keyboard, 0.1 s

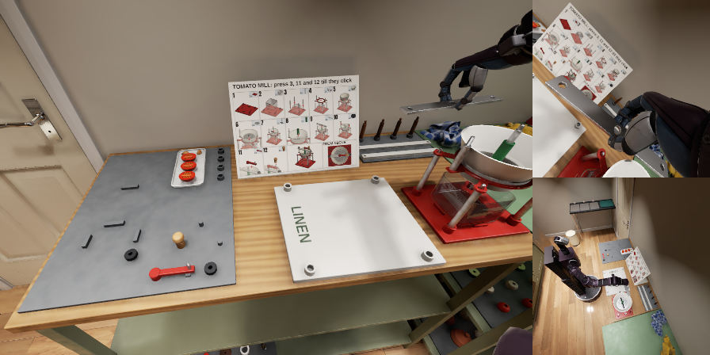R 399 217 496, 0 100 0, -24 0 97, 21, tips 12 22 104, 19 56 105, 6 56 105, -8 36 47, -18 35 43. Base. Head -14 41. Camera 529, 0 66 75, 100 0 0

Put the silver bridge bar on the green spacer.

> x15 B 0 -18 -1.5
